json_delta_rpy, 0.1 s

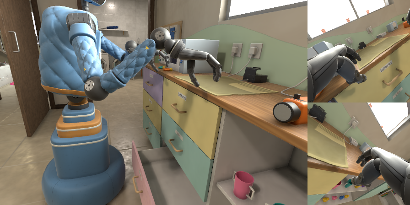R 528 -603 903, 32 -23 -92, 83 -41 39, 49, tips 17 14 123, 27 79 124, 6 79 124, -16 80 121. L 501 -190 899, 41 -36 -84, -83 24 -50, 49, tips 17 -14 124, 27 -79 125, 6 -79 124, -16 -80 121. Camera 172 -1127 1021, 28 90 -33, 96 -28 3

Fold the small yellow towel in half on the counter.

{"right": {"position": {"x": 12.4, "y": 0.9, "z": 14.6}, "rotation": {"roll": 0.2, "pitch": -1.0, "yaw": 0.9}}, "left": {"position": {"x": 2.9, "y": -12.8, "z": 20.1}, "rotation": {"roll": -0.6, "pitch": 0.1, "yaw": -2.4}}}
